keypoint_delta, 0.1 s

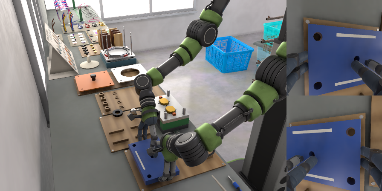R -2 685 753, -6 93 -37, -38 32 87, 76, tips 0 -40 146, 12 53 146, -12 53 146. L 38 685 644, -29 93 24, -27 -32 91, 75, tips 0 40 146, 12 -52 146, -12 -52 146. Base. Camera 737, -1 52 85, 100 3 0

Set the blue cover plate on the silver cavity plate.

R502497496497502509507495481t500500500i500476499m500475499 L498498505503502490494495519t500501500i500524500m500524499 B500500500
